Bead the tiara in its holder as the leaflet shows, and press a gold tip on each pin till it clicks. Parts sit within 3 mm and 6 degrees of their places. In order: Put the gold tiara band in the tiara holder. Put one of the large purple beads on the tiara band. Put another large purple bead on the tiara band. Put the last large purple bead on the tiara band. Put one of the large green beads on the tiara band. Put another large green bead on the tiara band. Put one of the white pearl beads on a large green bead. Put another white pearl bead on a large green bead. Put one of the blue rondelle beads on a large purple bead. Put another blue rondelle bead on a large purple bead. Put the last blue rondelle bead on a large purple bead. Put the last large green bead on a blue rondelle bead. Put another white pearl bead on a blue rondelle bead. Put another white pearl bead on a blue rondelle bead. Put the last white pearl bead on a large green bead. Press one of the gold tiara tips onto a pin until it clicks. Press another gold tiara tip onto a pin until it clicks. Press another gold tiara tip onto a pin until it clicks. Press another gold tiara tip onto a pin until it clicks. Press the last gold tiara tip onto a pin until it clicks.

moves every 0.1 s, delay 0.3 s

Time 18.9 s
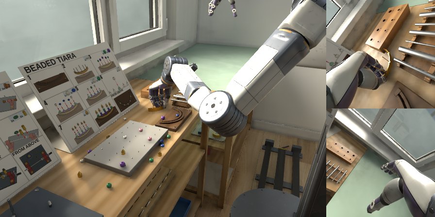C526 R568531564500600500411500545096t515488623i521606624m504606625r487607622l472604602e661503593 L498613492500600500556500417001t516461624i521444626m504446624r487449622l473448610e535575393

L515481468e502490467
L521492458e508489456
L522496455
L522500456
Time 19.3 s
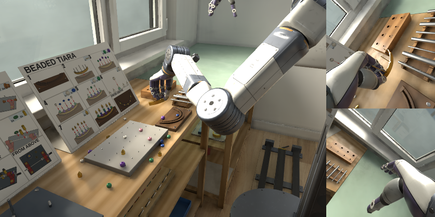C526 R568531564500600500411500545096t515488623i521606624m504606625r487607622l472604602e661503593 L499604488500600500556500417001t516461624i521444626m504446624r487449622l473448610e534573391

L521501458499499499500
L517505465
L514511473
L508515483
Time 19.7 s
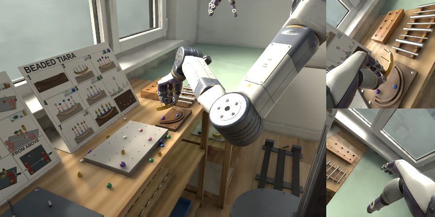C526 R568531564500600500411500545096t515488623i521606624m504606625r487607622l472604602e661503593 L508602471500600500556500417001t516461624i521444626m504446624r487449622l473448610e538569373

L504516491
L501511497t498494498i499505498
L500505500
hold
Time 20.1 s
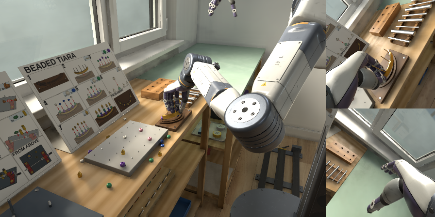C526 R568531564500600500411500545096t515488623i521606624m504606625r487607622l472604602e661503593 L512607461500600500557500418001t516461624i521444626m504446624r487449622l473448610e544564361

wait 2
L500500500500500501500
L500500500499499502500
L501501500499499502500
L501501501499499502500
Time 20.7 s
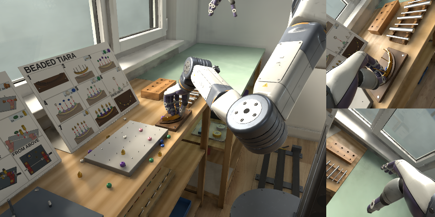C526 R568531564500600500411500545096t515488623i521606624m504606625r487607622l472604602e661503593 L512608461500600500557499418001t515461624i520444625m504446624r487450621l473448610e545565361

L500501501499499502500
L500500500499498502500
L500500500498498502500
L500500500498499502500
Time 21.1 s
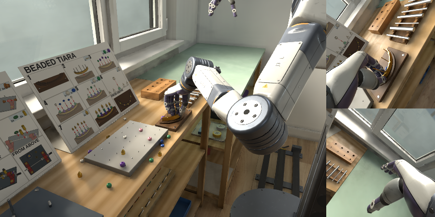C526 R568531564500600500411500545096t515488623i521606624m504606625r487607622l472604602e661503593 L512608461498600498558500419001t515461624i520444625m504446624r487449622l473448610e545565361

L500500501499500502500
hold
hold
hold
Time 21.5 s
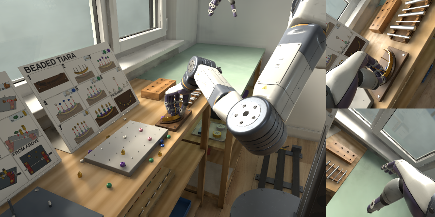C526 R568531564500600500411500545096t515488623i521606624m504606625r487607622l472604602e661503593 L512608461495600496560500420001t515461624i520444625m504446624r487449622l473448610e545567362

L500500500501500501500
L501500500501499502500
L501500499501499503500
L501500499501499503500
L501501499502500503500
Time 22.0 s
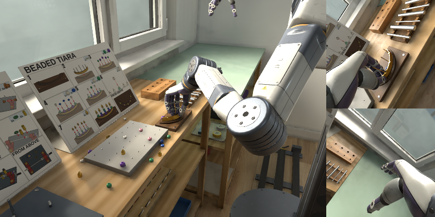C526 R568531564500600500411500545096t515488623i521606624m504606625r487607622l472604602e661503593 L512608462494600496560501420001t515461624i520444625m504446624r487449622l473448610e546567362

L501500500502500503500
hold
L500500500501499503500
L500501500501499503500
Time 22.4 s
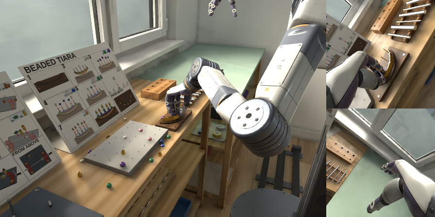C526 R568531564500600500411500545096t515488623i521606624m504606625r487607622l472604602e661503593 L513609461489599498560505420001t515461624i520444625m504446624r487449622l473448610e548567361

L501500500501499503500
L501499500501500502500
hold
hold
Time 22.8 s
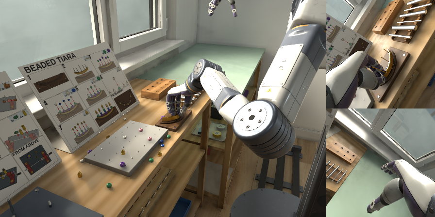C526 R568531564500600500411500545096t515488623i521606624m504606625r487607622l472604602e661503593 L513609461486599499561508421001t515461624i520444625m504446624r487449622l473448610e549568360

hold
L500501499
L500501499501499501500
L500502499
L500503500501500502500
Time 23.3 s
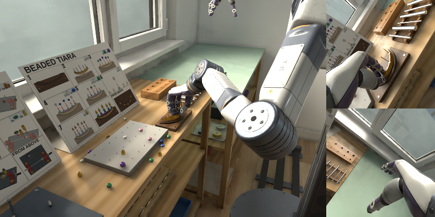C526 R568531564500600500411500545096t515488623i521606624m504606625r487607622l472604602e661503593 L513608461485599500561510421001t515461624i520444625m504446624r487449622l473448610e550568360

L500504500
L500505500
hold
L500502500t499496499i500503499
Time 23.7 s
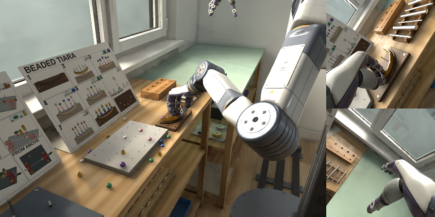C526 R568531564500600500411500545096t515488623i521606624m504606625r487607622l472604602e661503593 L513609461483599501561512421001t515461624i520444625m504446624r487449622l473448610e551568359

Lt500499500i500501500r500501500
Lt500501500i500499500m500499500r500499500l500499500
Lt500503500i500497500m500496500r500496500l500496500
Lt500505500i500495500m500494500r499493501l500495500
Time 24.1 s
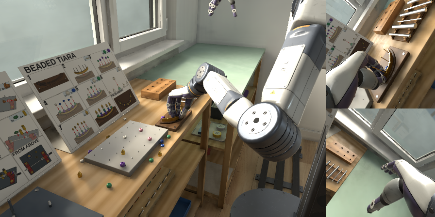C526 R568531564500600500411500545096t515488623i521606624m504606625r487607622l472604602e661503593 L513610461482598501561512421001t515461624i520444625m504446624r487449622l473448610e551568359

Lt500506500i500494500m500494501r500490500l500491500
Li500497500l500494500
Lt500502500m500498501r501495499l500494500
Ll500496500
